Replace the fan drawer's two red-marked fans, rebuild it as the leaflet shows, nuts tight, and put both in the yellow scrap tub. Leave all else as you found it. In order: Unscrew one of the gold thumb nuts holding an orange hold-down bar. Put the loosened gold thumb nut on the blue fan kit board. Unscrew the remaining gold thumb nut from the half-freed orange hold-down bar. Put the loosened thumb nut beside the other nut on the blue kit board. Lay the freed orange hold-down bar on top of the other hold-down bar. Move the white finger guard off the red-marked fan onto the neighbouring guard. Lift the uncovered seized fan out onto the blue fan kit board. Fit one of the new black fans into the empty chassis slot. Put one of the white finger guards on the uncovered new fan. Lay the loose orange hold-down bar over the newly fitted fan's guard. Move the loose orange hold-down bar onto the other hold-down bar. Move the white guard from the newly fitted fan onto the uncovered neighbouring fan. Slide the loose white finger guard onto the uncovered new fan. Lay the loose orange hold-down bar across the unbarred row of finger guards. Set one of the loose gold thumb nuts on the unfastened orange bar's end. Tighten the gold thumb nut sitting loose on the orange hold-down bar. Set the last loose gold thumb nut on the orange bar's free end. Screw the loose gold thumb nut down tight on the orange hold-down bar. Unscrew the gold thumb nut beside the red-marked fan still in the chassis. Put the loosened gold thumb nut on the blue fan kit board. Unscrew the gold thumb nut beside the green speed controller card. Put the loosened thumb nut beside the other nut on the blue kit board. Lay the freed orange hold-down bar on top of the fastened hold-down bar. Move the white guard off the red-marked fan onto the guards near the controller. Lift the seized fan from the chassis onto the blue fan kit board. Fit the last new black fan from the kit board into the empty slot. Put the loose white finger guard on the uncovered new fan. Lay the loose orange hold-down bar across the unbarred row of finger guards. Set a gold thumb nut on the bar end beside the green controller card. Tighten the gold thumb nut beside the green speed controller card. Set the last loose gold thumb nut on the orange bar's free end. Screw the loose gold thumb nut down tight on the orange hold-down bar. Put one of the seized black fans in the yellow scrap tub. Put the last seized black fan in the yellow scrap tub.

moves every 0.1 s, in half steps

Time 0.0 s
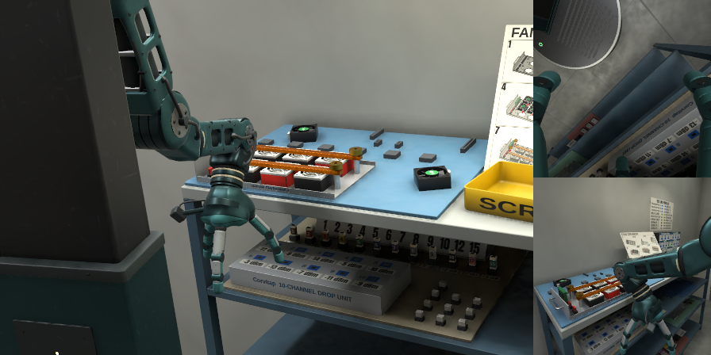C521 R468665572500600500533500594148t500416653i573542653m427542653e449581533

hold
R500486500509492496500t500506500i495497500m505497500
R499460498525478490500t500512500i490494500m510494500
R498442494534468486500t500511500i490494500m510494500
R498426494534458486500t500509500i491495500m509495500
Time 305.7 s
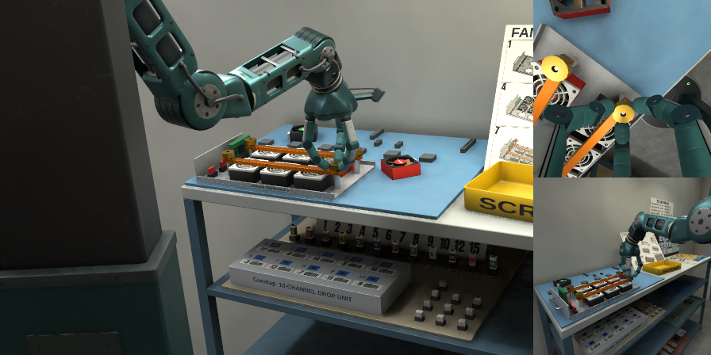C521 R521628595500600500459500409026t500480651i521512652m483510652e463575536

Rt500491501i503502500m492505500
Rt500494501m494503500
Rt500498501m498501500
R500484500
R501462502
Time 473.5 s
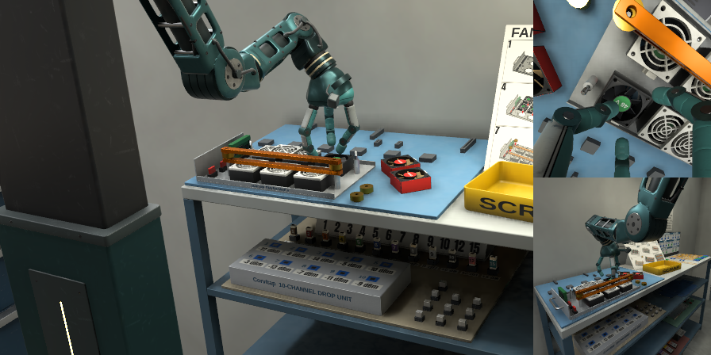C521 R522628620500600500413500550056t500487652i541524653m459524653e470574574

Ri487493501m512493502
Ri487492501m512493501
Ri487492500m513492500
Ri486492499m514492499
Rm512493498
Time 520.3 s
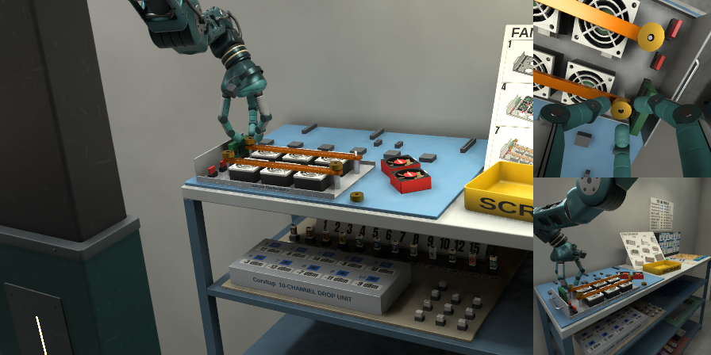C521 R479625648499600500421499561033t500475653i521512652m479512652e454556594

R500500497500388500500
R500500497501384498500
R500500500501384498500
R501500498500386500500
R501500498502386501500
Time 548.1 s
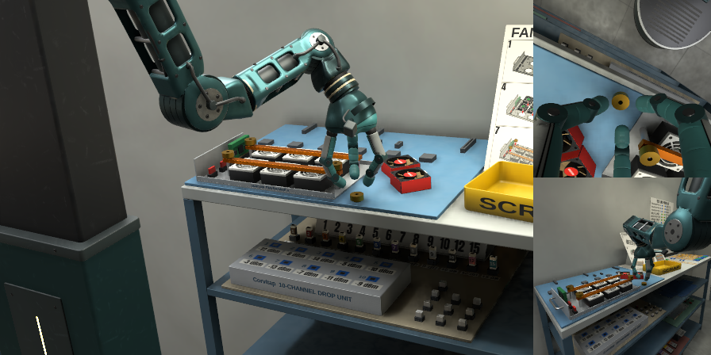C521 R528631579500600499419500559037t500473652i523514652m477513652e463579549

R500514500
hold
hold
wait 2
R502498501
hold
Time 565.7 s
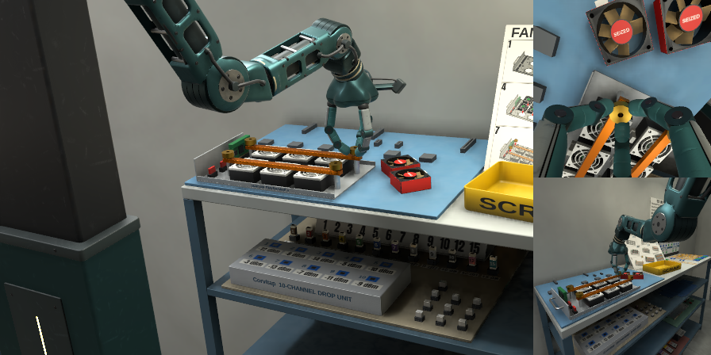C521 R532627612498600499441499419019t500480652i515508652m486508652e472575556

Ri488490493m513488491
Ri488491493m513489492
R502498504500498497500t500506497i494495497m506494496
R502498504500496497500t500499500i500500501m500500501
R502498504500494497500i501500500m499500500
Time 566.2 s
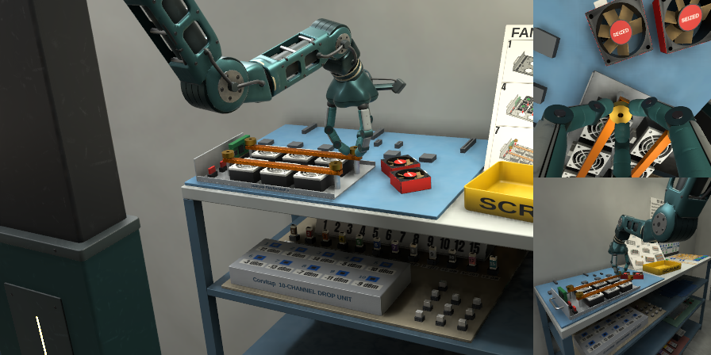C521 R532627612499600500441499420020t500480652i515509652m486508652e472575556

R502498504501492498500t500498500i501501500m499501500
R500500503501464498500t500498500i501501499m499501499
R502500501501422498500t500497500i502501499m497501499
R503500500501394498500t500499500
R502500501501386498500
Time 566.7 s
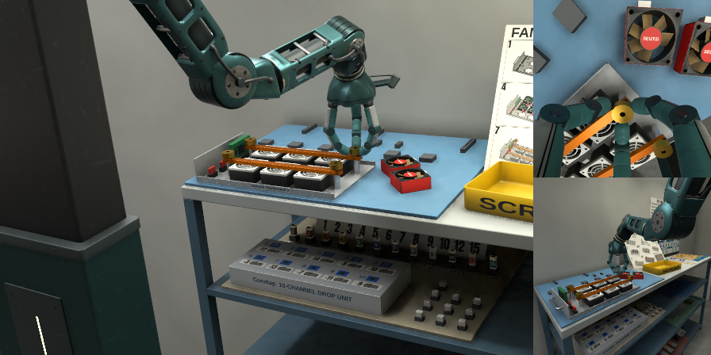C521 R532627613499600499485499401027t500476652i519511652m483510652e476573557

R502500501501384498500i502501500m497502500
R502500501502384501500i502501500
R502500501502384501500t500499500i502501500
R502498501502386501500
R500498500500394500500m499501501
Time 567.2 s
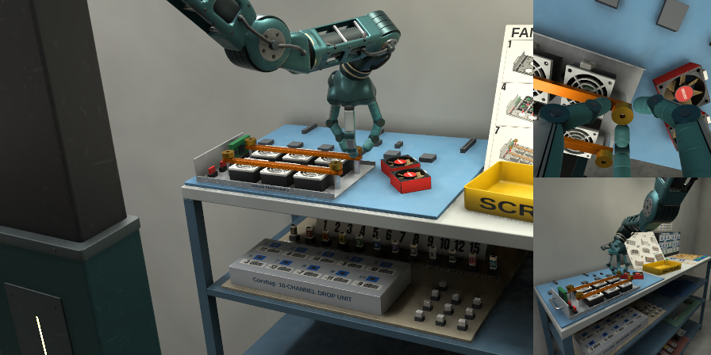C521 R532627613500600500578500437031t500476652i521512652m480512652e492560565

R500500500500408500500
R499502502501416498500
R497500500502410494500
R497498497503398490500
R496500499503388490500
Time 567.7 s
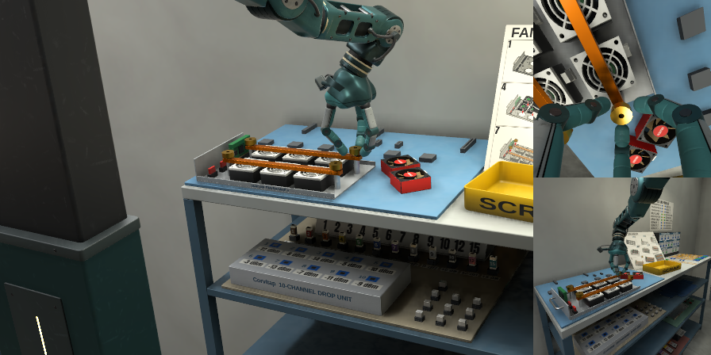C521 R533627613504600503598496518032t500476652i521512652m479512653e500543577

R497500500499386492500
R499498502497386495500
R499500502494386498500
R499500502492384501500
R500500500488386505500
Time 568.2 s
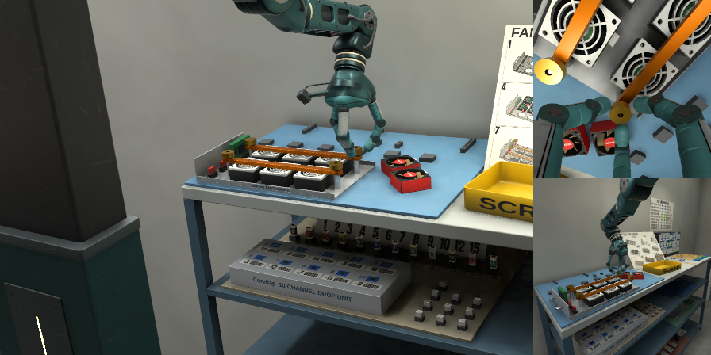C521 R532627613504600505544494590032t500476652i521512652m479512653e494543584

R500500500490398505500
R500500500496416502500
R497502497498428499500
R498500499498422499500
R498502499500404500500
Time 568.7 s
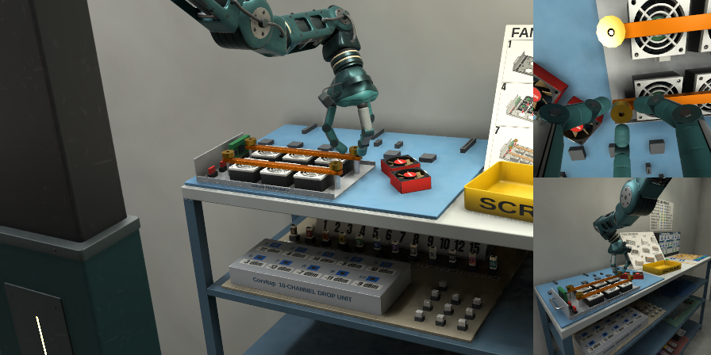C521 R532627613500600500457500590032t500476652i521512652m479512653e483557580

R498502499502392501500
R498500499500386500500
R498500499501386498500
R500500497501386498500
R500500497501386498500
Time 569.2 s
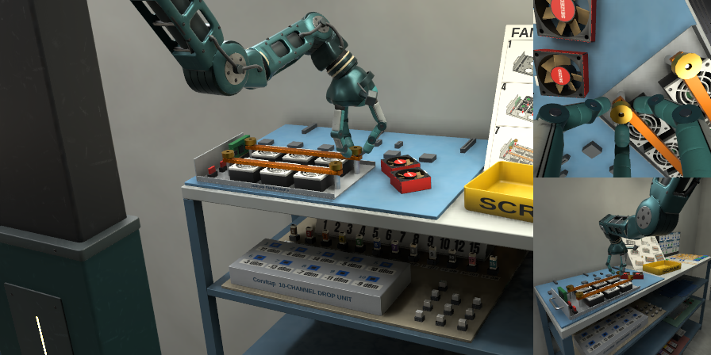C521 R532627613499600500401499511032t500476652i521512652m479512653e471572565

R501500498502384501500
R503500500501406498500
R503498500501450498500
hold
R500500500500498500500
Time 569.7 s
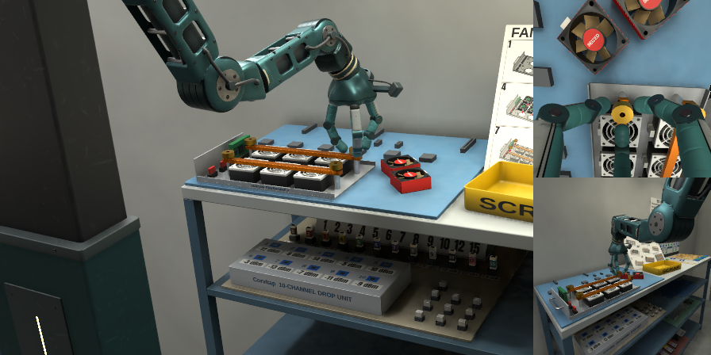C521 R532627613500600500414500450032t500476652i521512652m479512653e470575558

hold
hold
R500500500500502500500t500504501i497498501m505497500
R501500498500504500500
R501500498500506500500t500504500i496498500m505497500
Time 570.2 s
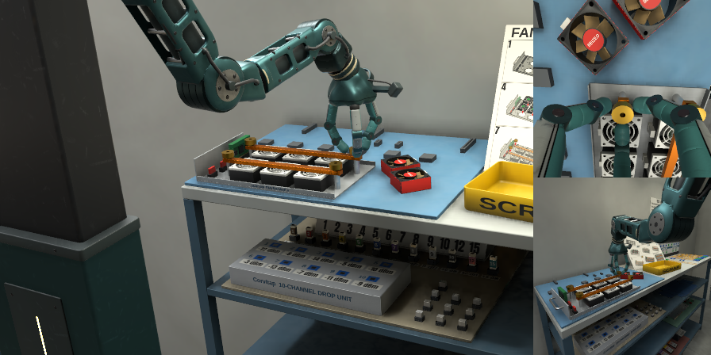C521 R532627613500600500413500450029t500477652i520512653m480511653e470575558

R500500500500506500500t500506500i495497500m505497500
R499500502499506502500i495497500m501499500
R500500500499516502500t500500499i498499500
R498502499500554500500t500505497i493496496m508496496
R497502500500592500500t500509495i488493493m513492493
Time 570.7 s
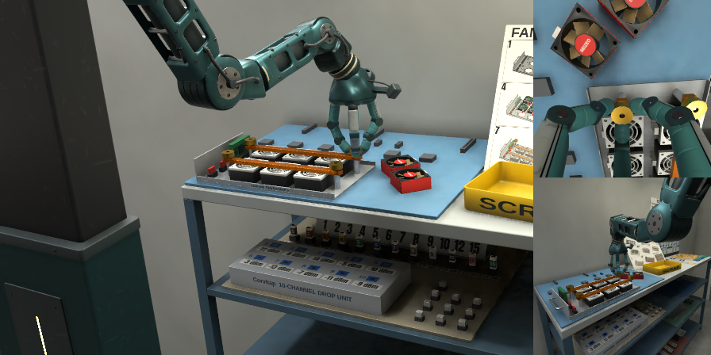C521 R532627613499600500405499468022t500481652i516509653m483510653e470574560

R499502502498614499500t500511495i488493493m515492492
R499500502498622499500t500512495i487493493m515491492
R500500503498624499500t500512495i486492492m517490491
R500500503499624502500t500513494i485491491m517490490
R500498503499624502500
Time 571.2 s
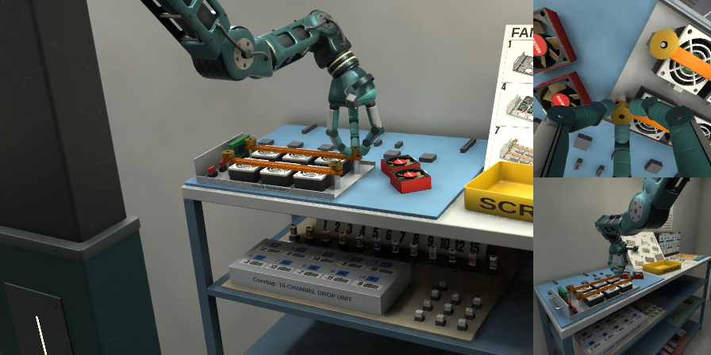C521 R532628613500600500426499568019t500482652i515509652m484509652e477564574

R500498503500626500500
R502498501501624498500
R502498501506624500500
R500498500510624498500e572400527
R500498500510624498500e557422504
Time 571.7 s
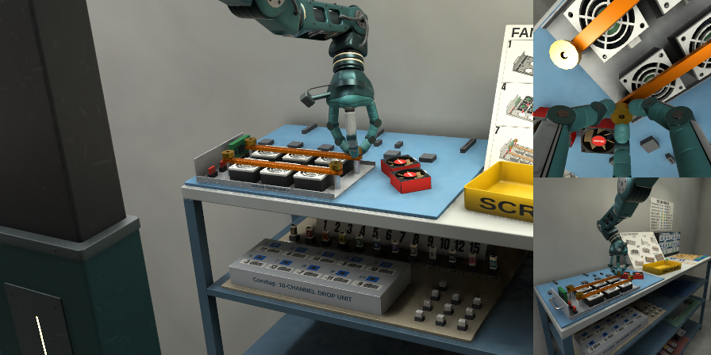C521 R532628613503600503529496596019t500482652i515509652m484509652e494541585

R500498500510626501500
R502498501507626504500e524516463
R502498501503624508500
R503498500501618511500e515522460
R503498500499608510500
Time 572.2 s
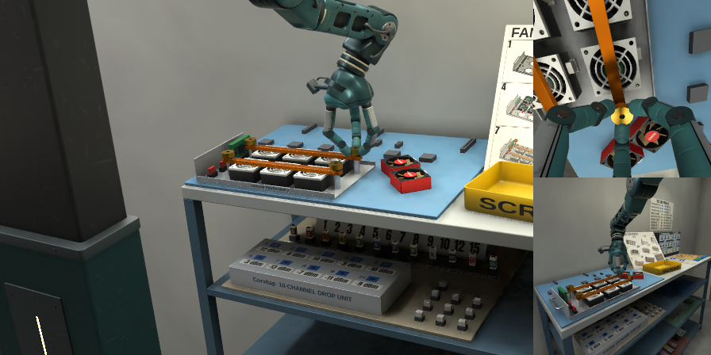C521 R532628613504600501598496518019t500482652i515509652m484509652e501540578

R502498501499596507500
R501498498502590504500
R501498498503602503500
R501498498503616500500
R500498500501622498500
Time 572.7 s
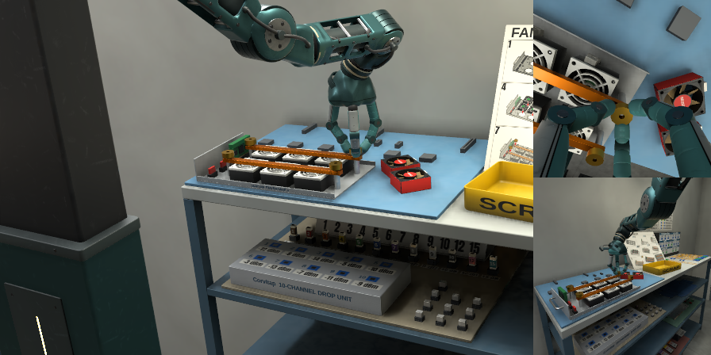C521 R532628613500600499574499433019t500482652i515509652m484509652e491560565

R498498499501624498500
R498498499503626500500
R498498499501624498500
R498498499501620498500i485492492m517489491
R497498500503616497500m517489491
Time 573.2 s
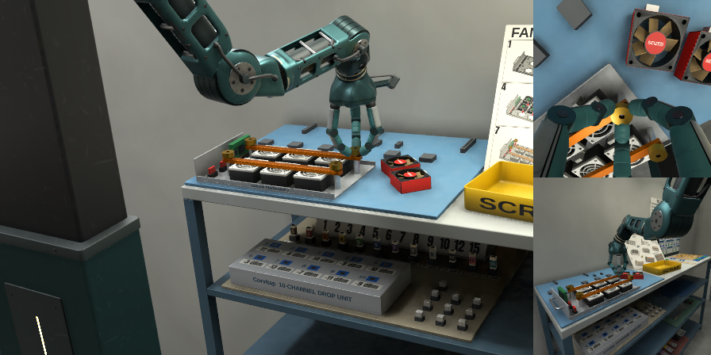C521 R533628613499600499473498404019t500482652i515509652m484509652e476573557

R499498502503582497500i485492492m517489491
R499498502503538497500m517489490
Rm517489490
Rm517489490
Rt500511495i486493492m515490491
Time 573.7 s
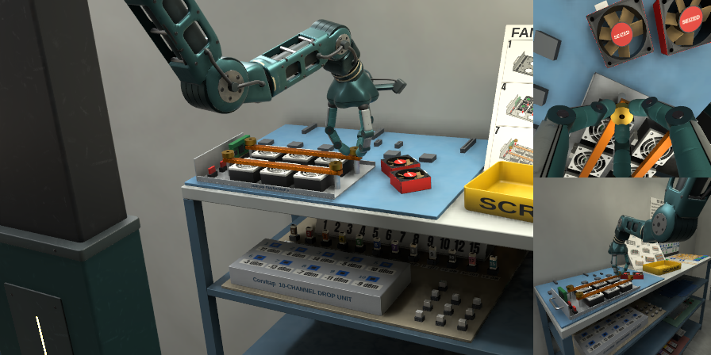C521 R532628613500600500440500420019t500482652i515509652m484509653e471575556

Rt500508497i489495495m512492494
Rt500507497i490495495m511492494
R499498502500498500500t500503499i495498498m505496498
R499500502500496500500t500500499i499500500m499500500
R499500502500494500500t500499500i501500500
R499500502500492500500t500499500i501501500m499501500
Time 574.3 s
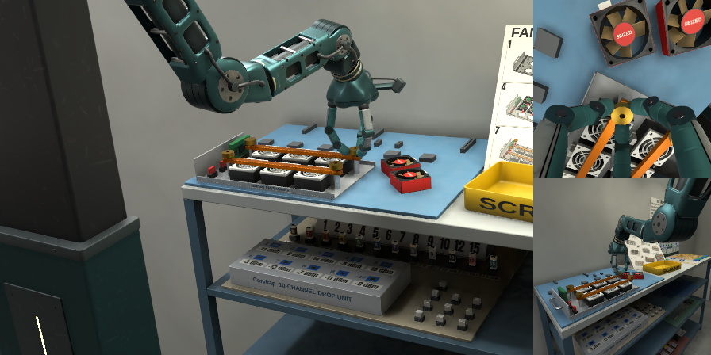C521 R532628613500600500443500418023t500480652i517510653m483510653e471575556

R497500500499460502500t500498500i501501500m498501500
R498500499499420502500t500496499i503501499m497502499
R501500498500394500500t500496499i503502499m497502500
R503500500503386500500t500498500i502501499
R504500501503384500500i502501500m498501500
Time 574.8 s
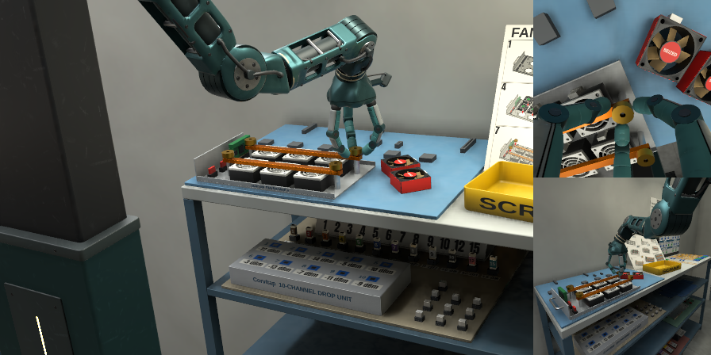C521 R532628613500600500518500402031t500476652i520512652m480512653e479571558

R503498500502384501500t500500501
R502498501500384500500
R502498501500386500500t500499500
R499500502502400501500
R499500502502418501500
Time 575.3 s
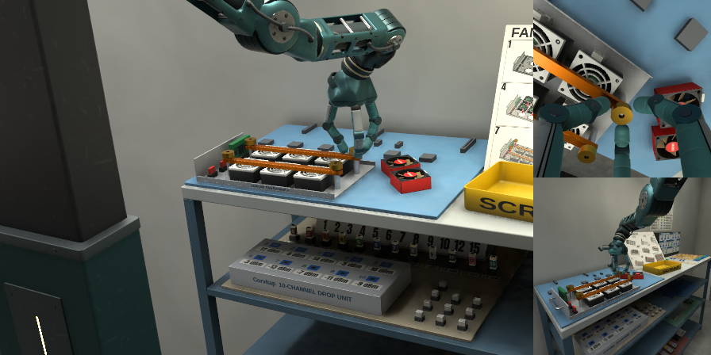C521 R532628613500600500592500460032t500475652i521512652m479512652e495555568

R499500502500430500500
R500498500500428497500
R498498499502412491500
R496500499505394488500
R496502499502386491500e481484531
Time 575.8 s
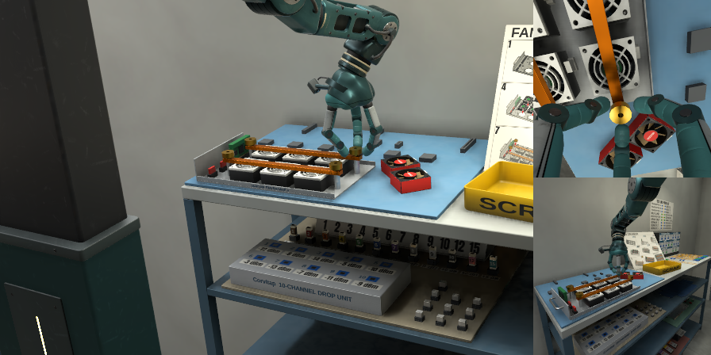C521 R532628613505600504592494538033t500475652i521512652m479512652e500542578

R496500499498386493500
R499498502495386496500e478492531
R498502499492386501500
R502498501489386504500e472504523
R502500501488390505500
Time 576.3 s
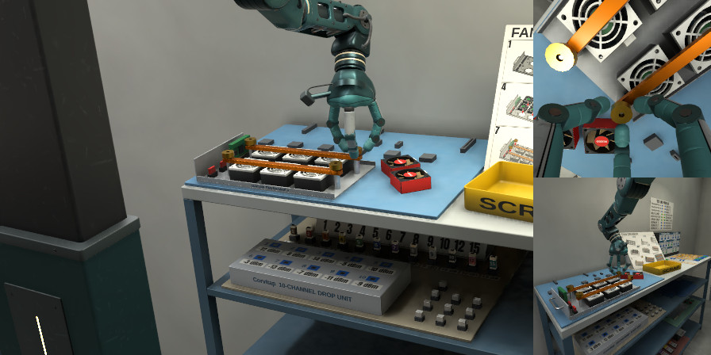C521 R533627613501600502515498599033t500475652i521512652m479512652e494540586

R499500502492410503500
R497500497497430500500
R497500497500440500500
R500502497500430500500
R502502501500410500500
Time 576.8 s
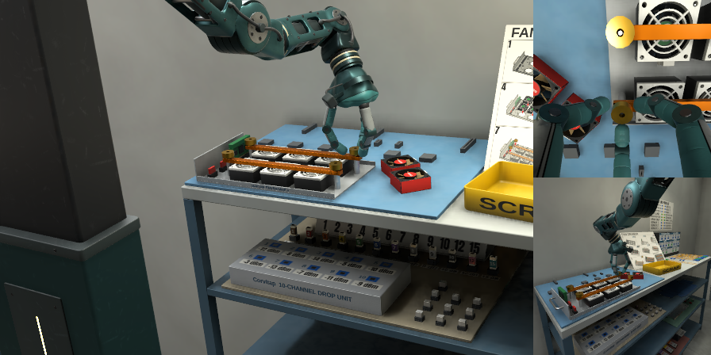C521 R532628613499600500448500586033t500475652i521512652m479512652e483557580

R499502502500394500500
R498500499500386500500
R497500497503384500500
R500498497503386500500
R501498498500386500500
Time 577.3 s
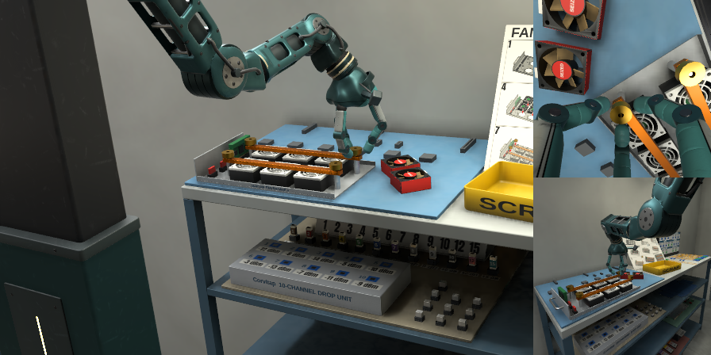C521 R532628613499600500401499511033t500475652i521512652m479512652e471572565

R501500498500384500500
R503500500501406498500
R503500500501450498500
hold
hold
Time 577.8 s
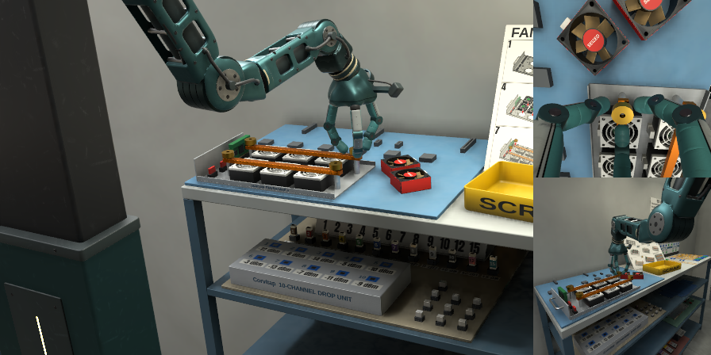C521 R532627613500600500414500449033t500475652i521512652m479512652e470575559

R500500500500502500500t500501500i499499500m502499500
R500500500500504500500t500504500i497498500m504498500
R500500500500506500500
R500500500500506500500t500504500i497498500m504497500
R500500500500506500500t500504500i497498500m504497500
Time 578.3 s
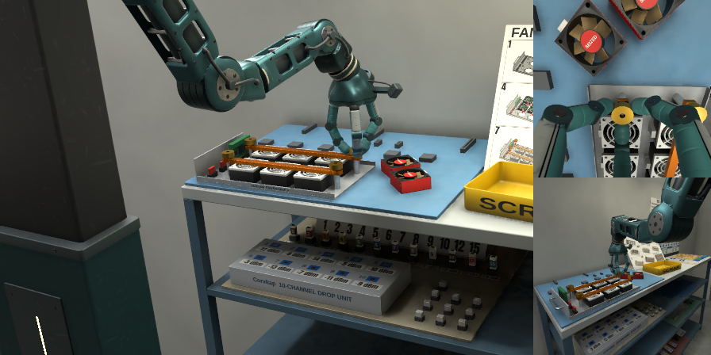C521 R532628613500600500412500453024t500480652i518510652m482510653e470575559

R500500500500516500500t500504501i497498501m505497500
R498500499500552500500t500504500i496498500m500500499
R498500499500588500500t500502498i496498498m505497497
R500502500500610500500t500508495i490495494m511494493
R500502500500620500500t500513493i485492491m517490491
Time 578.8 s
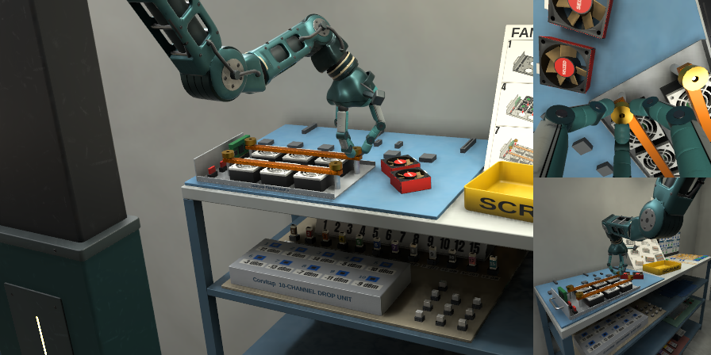C521 R532628613500600501401499517020t500481652i516509652m484509652e471572564

R500500500500624500500
R499498502499624502500
R499498502499624502500
R499498502500624500500
R497498500501624498500
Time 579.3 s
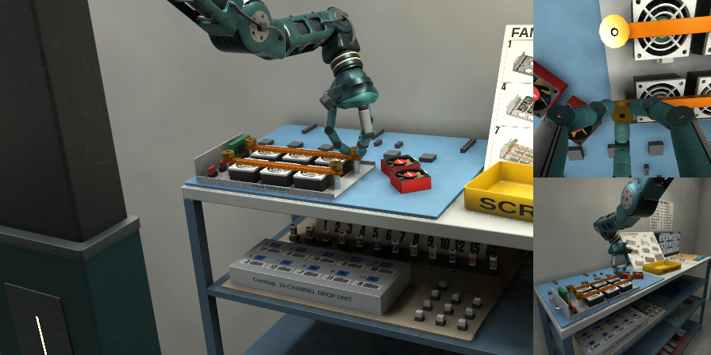C521 R533628613500600501461499592019t500482652i516509652m485509652e483556580

R497498500506624500500
R497498500510624498500
R497498500511624496500
R499498502508622499500
R499498502507624504500
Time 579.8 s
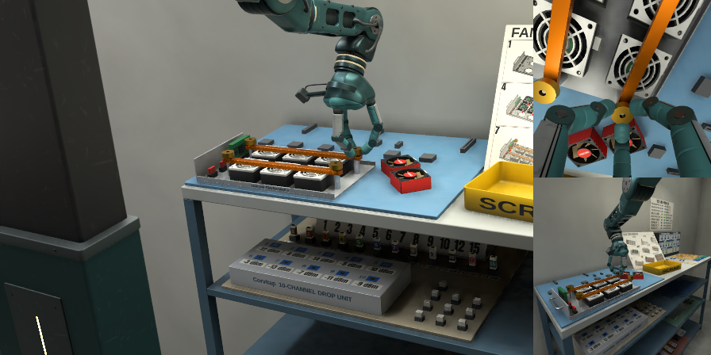C521 R532628613506600505574492567019t500482651i516509652m485509652e496542582

R500498503503624508500
R500498503501622511500
R502498504498614512500
R500498503499604507500
R500498503499600504500
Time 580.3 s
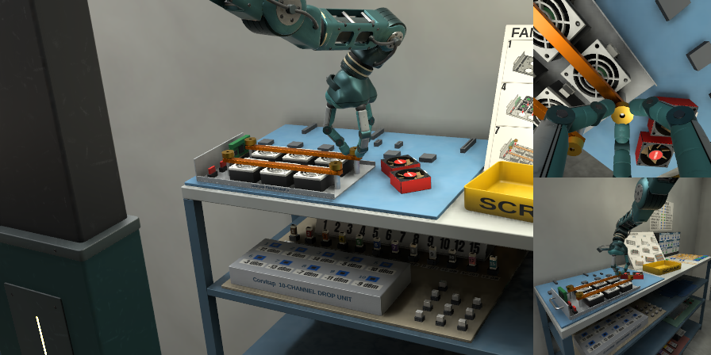C521 R532628613501600500598499479019t500482652i516509652m485509652e498549572

R500498503502608501500
R502498501502618501500t500511495i486491492m514491492
R502498501501622498500i487491492m514491492
R502498501501624498500i486491492m515490492
R500498500501624498500t500512495i486491492
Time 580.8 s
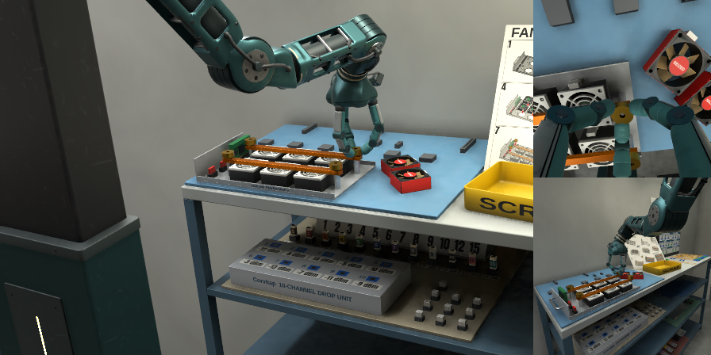C521 R532628613500600500520500402019t500482652i516509652m485509652e483568559

R500498500500622500500i486491492
R500498500500618500500i486491492m515491492
R500498500501608498500
R502498501501568498500
Ri486490491m515490491
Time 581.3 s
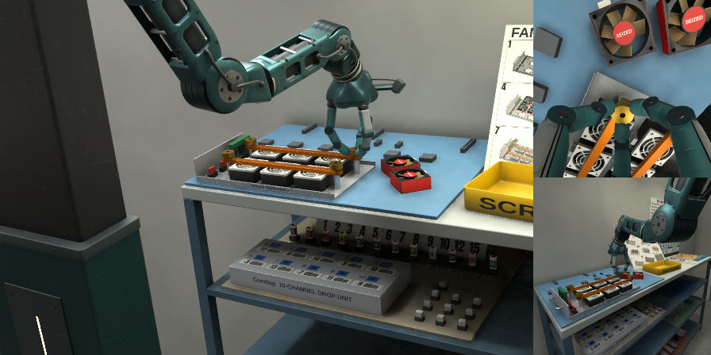C521 R532628613499600500442500419019t500482652i516509652m485509652e471575556

Rt500509495i488492493m512492493
Rt500508496i489493494m511493494
Rt500507497i491494495m509494495
Rt500502499i497498498m503498498
R500498500500496500500t500499500i501500500m499500500
R500498500500492500500t500499500
R500498500500484500500t500498500i501501500m499501500
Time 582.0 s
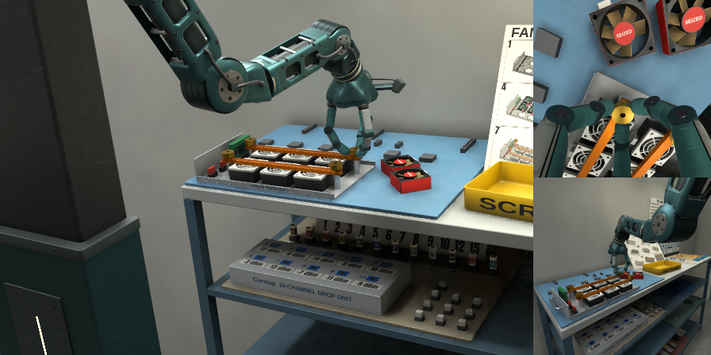C521 R532628613500600500442500419023t500481652i517510652m483510653e472575556

R500500497500450500500t500498500i502501500m499501500
R500500497500412500500t500496500i503502500m497502500
R500500500500388500500
R500500500500380500500m497502500
R502500501500378500500t500499500
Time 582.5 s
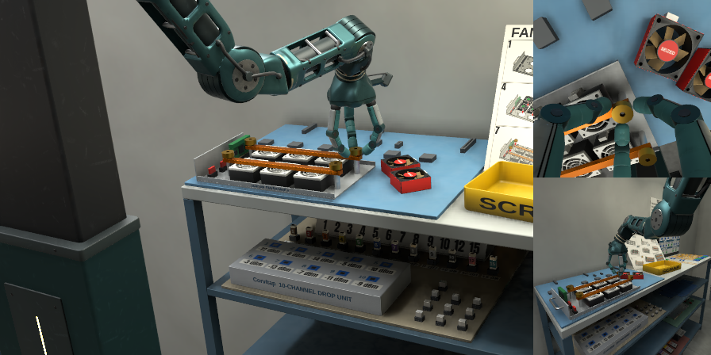C521 R532628613500600500515499401031t500476652i521512652m480512653e480570558

R502500501502378501500t500499500
R502500501502376501500
R502500501500376500500
R499498502500378497500
R497498500502376494500
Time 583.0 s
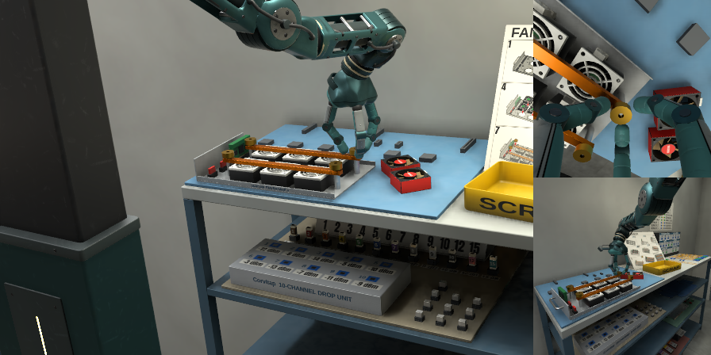C521 R533628613501600500595499469032t500476652i521512652m479512653e497552570

R496500499502376491500
R496500499501378490500
R497500500499376492500
R497498500497376495500
R499498502494378498500
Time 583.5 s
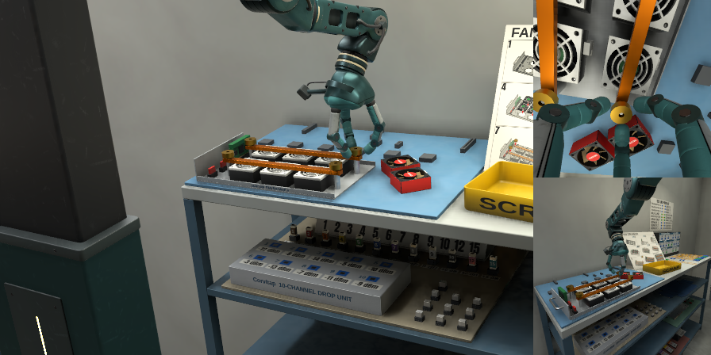C521 R533627613505600506569492572032t500476652i521512652m479512653e497542582

R498502499490378502500
R502500501489380504500
R500500500490380502500
R499500502494380500500
R497502497498380499500
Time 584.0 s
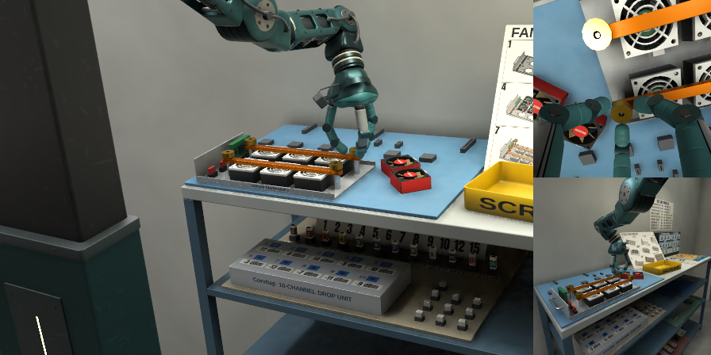C521 R532628613500600501467499595032t500476652i521512652m479512653e485555581

R497500497500378500500
R498500496500378500500
R501500498501376498500
R501502498501378498500
R498500499501380498500
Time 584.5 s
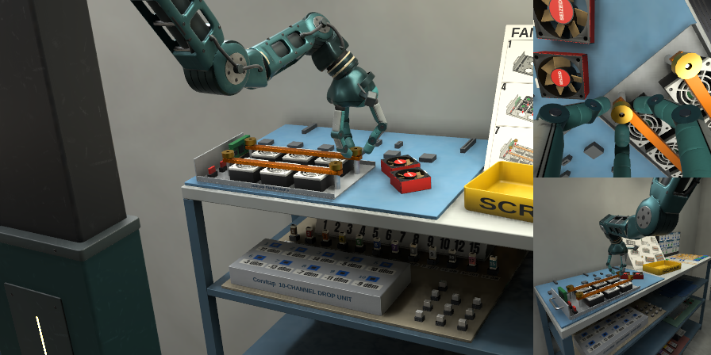C521 R532628613499600500401499513032t500476652i521512652m479512653e472571565

R498500499501384498500
R501500498501412498500
R503500500501456498500
hold
hold
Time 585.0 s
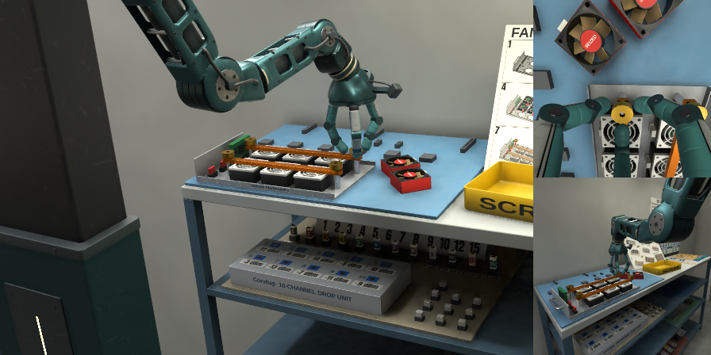C521 R532627613500600501412500453032t500476652i521512652m479512653e469575558

R500500500
Rt500504500i496498500m505497499
R501500498498504499500
Rt500504500i496498500m505497500
R500500500499504502500t500504500i496498500m504498500
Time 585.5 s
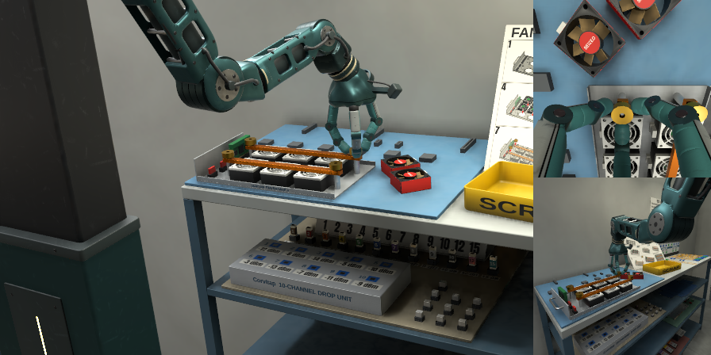C521 R532628613500600500411500454024t500479652i518510652m483510652e469575559

R500498500499506502500t500504500i496498500m499500500
R500500500500508500500t500504501i500500499
R500500500500532500500t500503498i494497497m507496497
R497500500500576500500t500507496i488493494m514492494
R497500500498606499500t500508495i488493494m514492493
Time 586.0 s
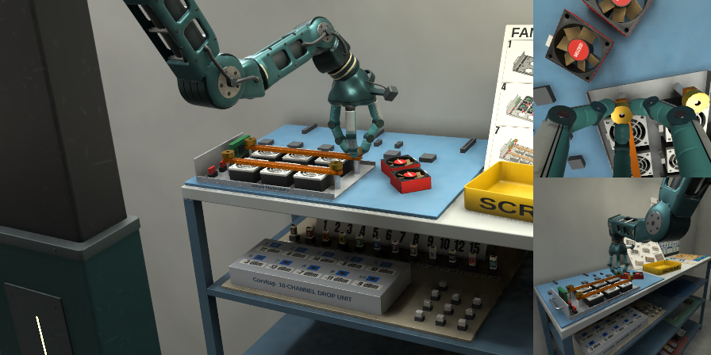C521 R532628613499600500402499481021t500481652i516509652m484509652e470574561

R500500500498616499500t500509496
R502500501500618500500t500511495i488493494m514492493
R500498500500620500500t500512495i486492493m515491492
R500498500498620499500t500512494i485492492
R502498501498620499500m516491491
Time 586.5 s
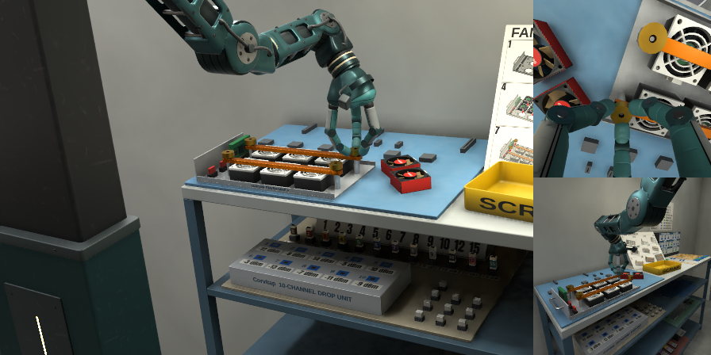C521 R532628613500600500436500576019t500482652i515509652m485509652e479562576

R500498500500616500500
R500498500504612498500
R500498500507610498500
R500498497508614497500e553426511
R498498499510616498500
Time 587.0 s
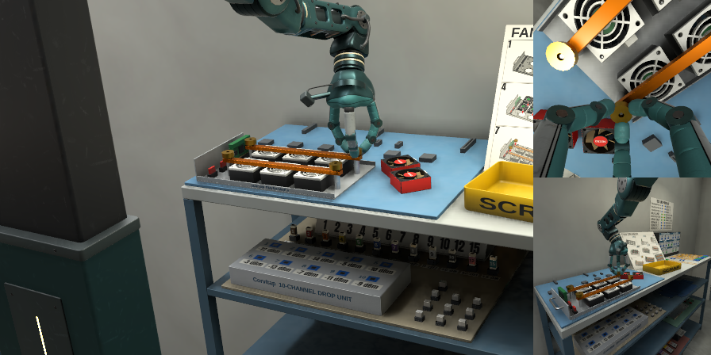C521 R532628613503600503532496595019t500482652i515509652m485509652e494541585

R498498499508618499500
R500498500506618502500
R500498500502618507500
R500498500499618510500
R502498501498618512500t500512494i486492492m515490491
